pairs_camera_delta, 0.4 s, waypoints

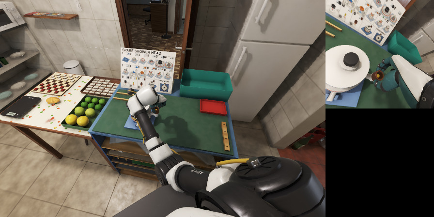R -39 4 783, -1 68 73, 38 -67 64, 25, tips 15 27 124, 24 67 125, 7 68 125, -10 41 64, -21 39 58. Base. Camera 701, 0 -68 -73

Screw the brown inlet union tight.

position x=+0 y=+0 z=+1 rotation rx=-0.1 ry=+34.7 rz=+36.5 grip=-15 thumb thumb_x=+1 thumb_y=+12 thumb_z=-3 index index_x=-1 index_y=-7 index_z=-2 middle middle_x=+0 middle_y=-8 middle_z=-3 ring ring_x=+0 ring_y=+0 ring_z=-4 little little_x=+1 little_y=+1 little_z=-3 | base forward=+0 left=+0 turn_left=+0.0
